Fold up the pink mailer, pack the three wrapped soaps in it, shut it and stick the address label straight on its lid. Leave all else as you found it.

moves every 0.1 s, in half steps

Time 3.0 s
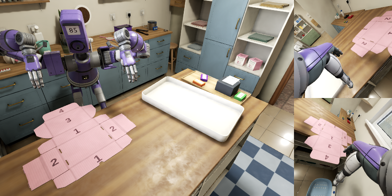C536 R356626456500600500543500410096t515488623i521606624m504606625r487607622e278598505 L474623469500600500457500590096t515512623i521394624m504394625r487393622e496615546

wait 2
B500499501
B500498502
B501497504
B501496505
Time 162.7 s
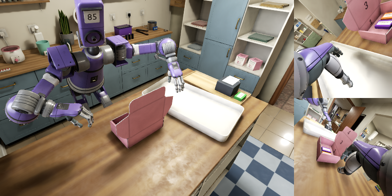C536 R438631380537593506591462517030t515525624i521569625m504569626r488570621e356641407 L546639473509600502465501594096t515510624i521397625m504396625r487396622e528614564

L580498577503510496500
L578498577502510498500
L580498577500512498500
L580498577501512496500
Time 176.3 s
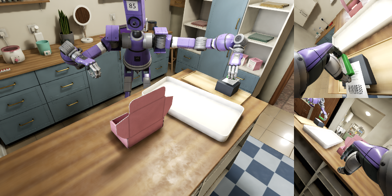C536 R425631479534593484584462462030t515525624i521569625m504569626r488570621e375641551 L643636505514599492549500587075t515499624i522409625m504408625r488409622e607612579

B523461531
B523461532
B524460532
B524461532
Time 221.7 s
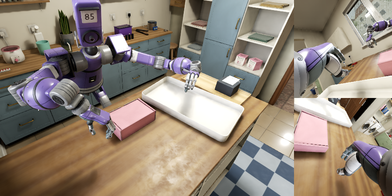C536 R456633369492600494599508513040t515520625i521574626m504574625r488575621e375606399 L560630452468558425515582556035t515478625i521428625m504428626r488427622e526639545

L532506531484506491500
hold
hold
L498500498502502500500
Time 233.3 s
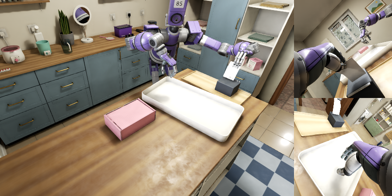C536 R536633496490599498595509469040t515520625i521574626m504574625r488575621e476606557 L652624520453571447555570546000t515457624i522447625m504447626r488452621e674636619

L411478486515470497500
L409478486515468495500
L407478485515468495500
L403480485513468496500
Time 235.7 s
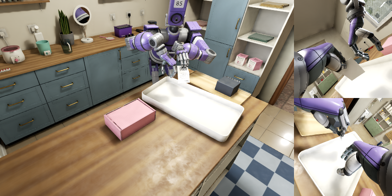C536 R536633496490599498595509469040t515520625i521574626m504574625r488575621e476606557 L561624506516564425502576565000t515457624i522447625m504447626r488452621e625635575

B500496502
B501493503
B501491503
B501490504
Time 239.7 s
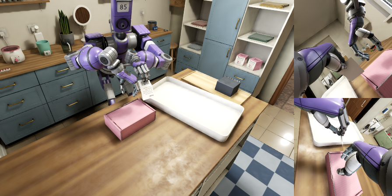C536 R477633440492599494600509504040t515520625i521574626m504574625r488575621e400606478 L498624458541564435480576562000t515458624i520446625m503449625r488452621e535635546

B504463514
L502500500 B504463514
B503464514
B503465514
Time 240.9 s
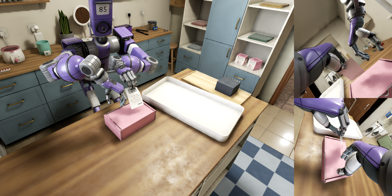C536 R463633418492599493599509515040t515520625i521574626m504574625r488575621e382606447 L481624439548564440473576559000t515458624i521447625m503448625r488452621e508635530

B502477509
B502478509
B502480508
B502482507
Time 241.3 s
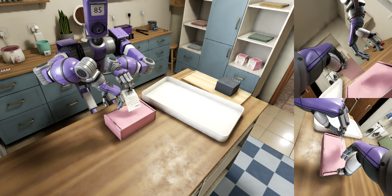C536 R460633413493599493598509517040t515520625i521574626m504574625r488575621e379606440 L478624434549564441471576559000t515458624i521447625m503448625r488452621e502635526

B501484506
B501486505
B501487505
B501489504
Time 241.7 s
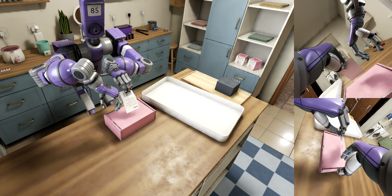C536 R459633410493599493598509519040t515520625i521574626m504574625r488575621e376606435 L476624431550564442470576558000t515458624i521447625m503448625r488452621e498635523

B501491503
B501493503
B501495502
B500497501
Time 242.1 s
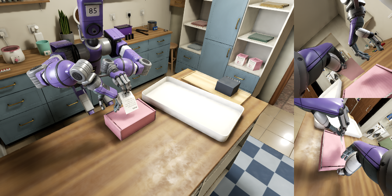C536 R458633408493599493598509519040t515520625i521574626m504574625r488575621e375606432 L475624430551564443470576558000t515458624i521447625m503448625r488452621e497635521

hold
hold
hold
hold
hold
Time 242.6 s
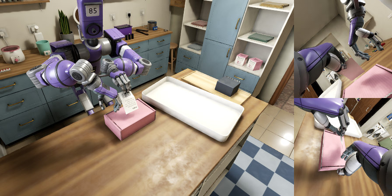C536 R458633409493599493598509519040t515520625i521574626m504574625r488575621e375606432 L475624430551564443470576558000t515458624i521447625m503448625r488452621e496635521

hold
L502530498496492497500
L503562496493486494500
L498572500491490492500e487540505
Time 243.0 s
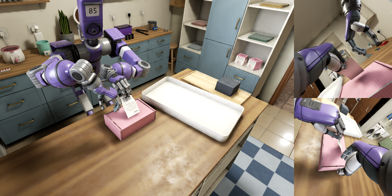C536 R458633409493599493598509519040t515520625i521574626m504574625r488575621e375606432 L475632430556561444469578554000t515458624i521447625m503448625r488452621e495639521

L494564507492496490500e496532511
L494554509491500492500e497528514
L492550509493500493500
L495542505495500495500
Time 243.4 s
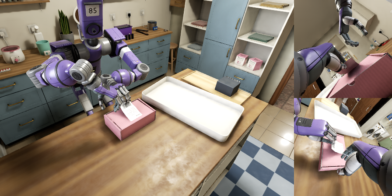C536 R458633409493599493598509519040t515520625i521574626m504574625r488575621e375606432 L474643431560554441473583549000t515458624i521447625m503448625r488452621e494645524

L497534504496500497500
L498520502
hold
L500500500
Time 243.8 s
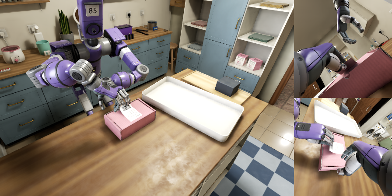C536 R458633409493599493598509519040t515520625i521574626m504574625r488575621e375606432 L474647431560553440474584548000t515458624i521447625m503448625r488452621e493648525

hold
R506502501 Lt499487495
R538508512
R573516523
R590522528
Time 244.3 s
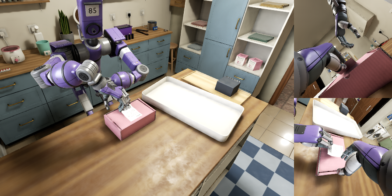C536 R466634411493599493598509520040t515520625i521574626m504574625r488575621e382606433 L474647432560553440474584548000t515458624i521447624m503448625r488452621e493648525

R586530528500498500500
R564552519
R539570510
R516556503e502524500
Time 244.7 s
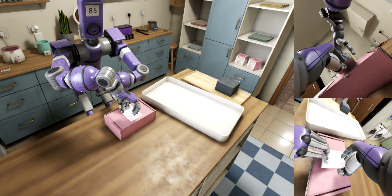C536 R480645415492599493597509520040t515520625i521574626m504574625r488575621e393611435 L474647431560553440474584548000t515458624i521447624m503448625r488452621e493648525

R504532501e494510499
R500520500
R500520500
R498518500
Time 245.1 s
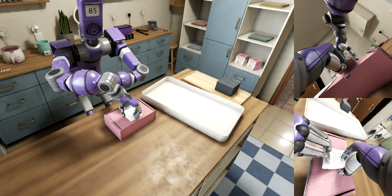C536 R481649415494600493598508520039t515520625i521572625m504574625r488575621e393612435 L474647432560553440474584548000t515458624i521447625m503449625r488452621e493648525

hold
Ri500503501
hold
Ri501504501 Lt500490497i500508497m501504498
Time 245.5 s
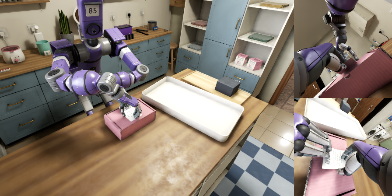C536 R481650415494600493598507520039t515520625i521572625m504574625r488575621e393613435 L474647432560553440474584548000t515458624i521447624m503449625r488452621e493648525

Lt500497499i500503499m500501499
Ri501505501 Lt500501500i500499500m500499500r500499500
Lt500501500i500499500m500499500r500498500
Ri501505501 Lt500502500i500498500m500498500r500497500
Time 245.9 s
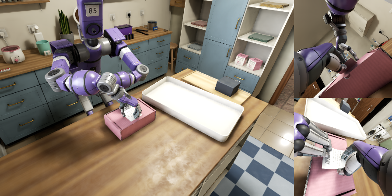C536 R481650415495600493598507520039t515520625i521572625m504574625r488575621e392613435 L474647432560553440474584548000t515460624i521446625m503447626r488452621e493648525

Ri501506501 Lt500502500i500497500m500497500r500497500
Lt500506500i500494500m500493500r500492500
Lt500512500i500490501m500489500r500488500
Ri500506501 Lt500513500i500493501m500491500r499488501
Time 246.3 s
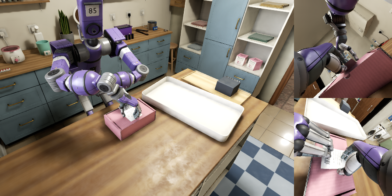C536 R481649415495600493598507520039t515520625i521573625m504574625r488575621e392613435 L474647432560553440474584548010t515465624i521440625m504441625r488444621e493648525

Ri500507501 Lt500511499r499492501
hold
hold
Lr500499500
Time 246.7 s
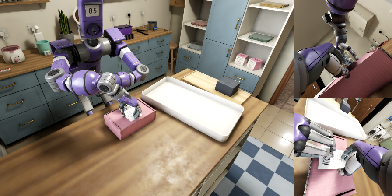C536 R481650415495600493598507520039t515520625i521573625m504574625r488575621e392613435 L474647431560553440474584548024t516475623i521436626m503435625r487436621e493648525

Ri501508501 L498496502t498500501
L498494502
Rm500500499 L500492500t498498501
L500494500
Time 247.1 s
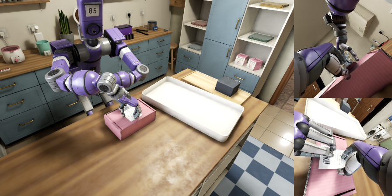C536 R481649415495600493598507520039t515520625i521573625m504574625r488575621e392613435 L474646431560553440474584548024t515474624i521436626m503435625r487435621e493648525

Ri500508501 L497494504t499498500
Rm500500501 L494496507t499498500
Rm500500501 L487496516t499498500e500496498
Ri501509502 L479500524t500498500e500500500
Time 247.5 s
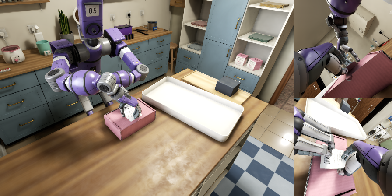C536 R481650415494600493598507520039t515520625i521573625m504574625r488575621e392613435 L472645433560553440474584548021t514472625i521436626m503435625r487435621e493648525

L469494534t501499500e496504497
L463488540e493506496
Ri501510501 L476490528e495502497
L492498509
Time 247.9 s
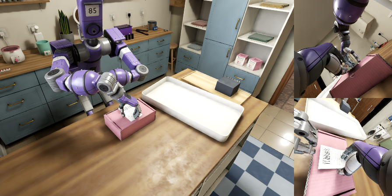C536 R480649415495600493598507520039t515520625i521574626m504574625r488575621e392613435 L465642441560553440474584548020t515471625i521436626m503435625r487435621e492648524

hold
L502502498
R500516500 L505500503t500502500i500498500m501498500r500498500
R500506500i500510500 L520490522t500508500i500492500m501493500r500492500
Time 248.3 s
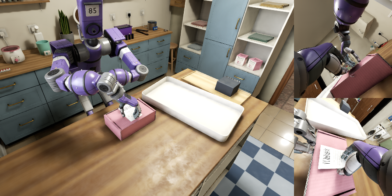C536 R480649415494600493598507520040t515520625i521574626m504574625r488575621e392613435 L465642441560553440474584548021t515471625i521436626m504435625r487435621e492648524

R497496504 L536478542t500513500i500487500m500487500r500488500
R485490522 L545472552t500516500i500483500m500484500r500484500e545484542
R471488535i500501500 L544470554t500513500i500487500m500487500r500487500e546480546
R469498531i500493500 L542470555e541484549
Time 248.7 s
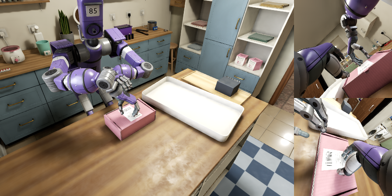C536 R477648419493599493598508520044t515520625i521583626m504574625r488575621e388612434 L474637452560553440474584548054t515487625i521418626m504419626r487418622e501646533

R480510518i500492500 L542472553e538484553
R492518509 L544474554e538482555
R499518504i500497500 L541474549e534482554
L524484531
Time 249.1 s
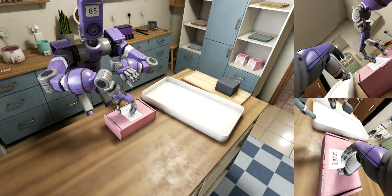C536 R475650422493600493598508520040t515519625i521575625m504574625r488575621e384613433 L483631463560553440474584548060t515491625i521416626m504416625r487415622e510642545

R498510500 L508494510
R496502497
R494494501
R482488519
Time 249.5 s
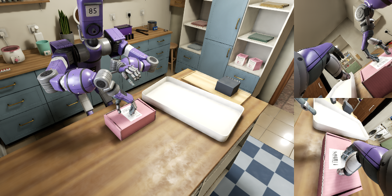C536 R474649422493600493598508520040t515519625i521575626m504574625r488575621e384613433 L484630464560553440474584548060t515491625i521416626m504416625r487415622e511642547

R469488534
R471498533
R482510521e478498498 L500500500
R492518511
